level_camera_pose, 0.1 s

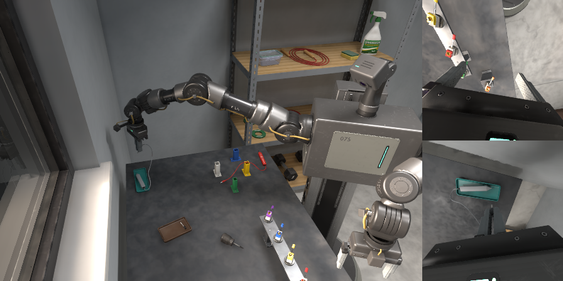R -341 824 1090, -5 100 -3, -65 0 76, 7. L 419 767 456, 0 100 0, 97 0 -24, 110. Base. Camera 975, 0 58 81, 100 1 0
R415706523495600497435500576007 L605692364500600500597500476110 B500500500

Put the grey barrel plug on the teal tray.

R415706523495600497435499576000
